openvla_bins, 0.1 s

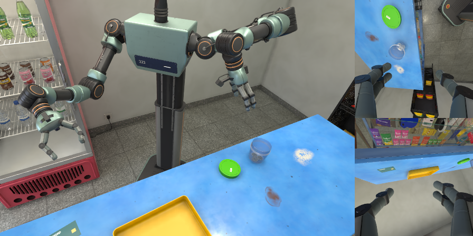R -379 99 742, 63 76 -16, 74 -53 40, 82, tips 0 -51 146, 12 48 147, -12 48 147. L 255 -74 841, 36 73 58, -26 -53 81, 92, tips 0 55 147, 12 -54 147, -12 -54 147. Camera 718, 5 -76 -64

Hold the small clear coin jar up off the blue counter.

141 129 133 106 133 119 172 128 128 128 128 128 128 128 128 128 135 147 126 133 144 133 208 128 128 128 128 128 128 128 128 128
